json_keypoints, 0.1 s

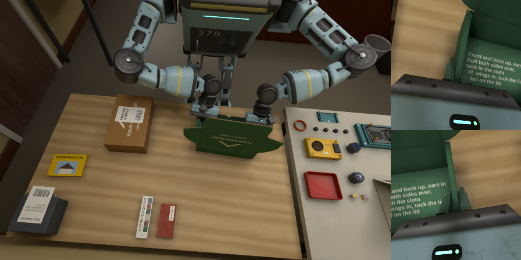R 478 -69 31, 58 -15 -80, -7 -99 14, 16. L 503 166 27, 55 -6 -83, -10 -99 0, 9. Base. Camera 893 -110 805, -48 3 -88, -4 100 5
{"right": {"points": [408.7, -51.6, 127.3, 479.4, -51.5, 28.6, 477.0, -87.3, 33.5]}, "left": {"points": [437.1, 173.1, 126.9, 501.9, 151.5, 27.2, 504.8, 180.3, 27.1]}, "base": [0.0, 0.0, 0.000]}

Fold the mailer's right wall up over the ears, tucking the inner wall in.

{"right": {"points": [411.5, -51.9, 107.7, 480.7, -57.0, 8.5, 478.3, -89.0, 13.8]}, "left": {"points": [435.8, 175.4, 117.7, 502.8, 156.5, 19.2, 505.2, 180.4, 19.2]}, "base": [0.0, 0.1, 0.000]}
